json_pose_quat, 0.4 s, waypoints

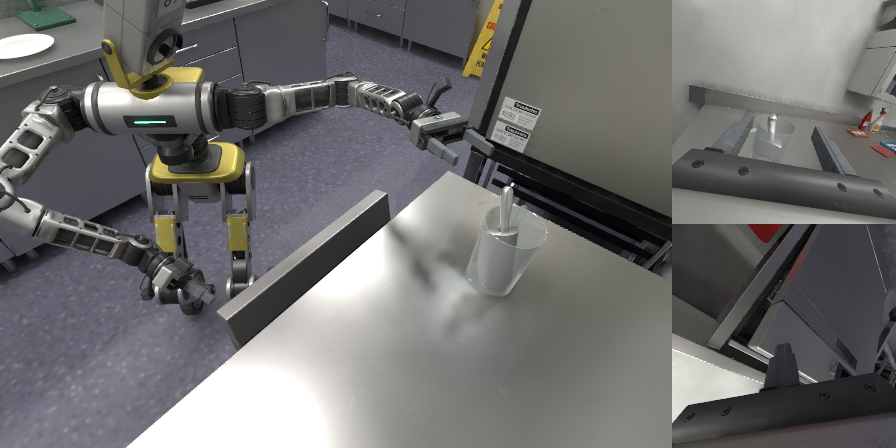R 410 125 760, 41 82 -41, -71 1 -70, 0. L 332 690 1122, 90 43 5, 42 -90 7, 80. Camera 930 402 1558, -69 4 -72, 4 100 1
{"right": {"position": [0.410, 0.125, 0.760], "rotation": [0.542, -0.701, 0.460, 0.063], "gripper": 0.000}, "left": {"position": [0.332, 0.690, 1.122], "rotation": [0.136, -0.666, -0.174, -0.712], "gripper": 0.080}}

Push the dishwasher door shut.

{"right": {"position": [0.431, 0.182, 0.747], "rotation": [0.563, -0.671, 0.478, 0.066]}, "left": {"rotation": [0.136, -0.666, -0.174, -0.713]}}
